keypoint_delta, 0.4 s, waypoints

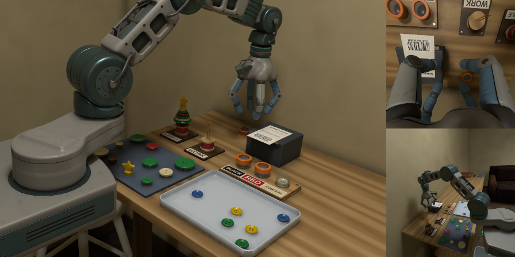R 204 438 1175, 0 100 -1, -8 1 100, 60, tips 0 -39 157, 39 0 157, 0 40 157, -39 0 157. Base. Camera 560, 3 40 92, 100 -6 0

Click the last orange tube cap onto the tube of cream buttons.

R496521583497501496504501506t500499501i500500499m500500500r500500500 B500500500
